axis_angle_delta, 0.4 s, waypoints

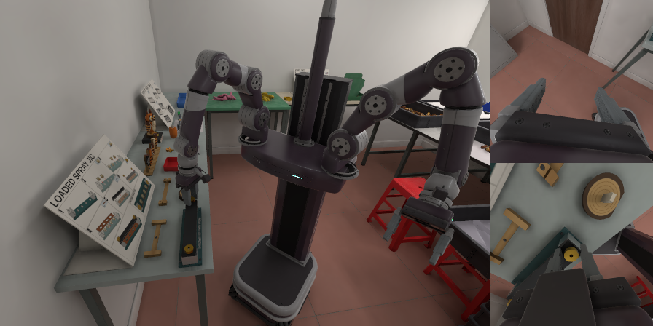R 383 -244 71, 0 -1 -100, -98 -18 0, 35. L 261 434 182, 73 -13 -67, -29 -95 -13, 94. Base. Camera 844 311 650, -71 -48 -51, -58 81 4

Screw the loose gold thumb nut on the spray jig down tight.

right position: 0.0 0.0 -0.1; rotation: 0.00 0.01 1.00 51.1
left position: 0.0 0.0 0.0; rotation: 0.91 -0.42 0.03 0.1
base: 0.0 0.0 0.0
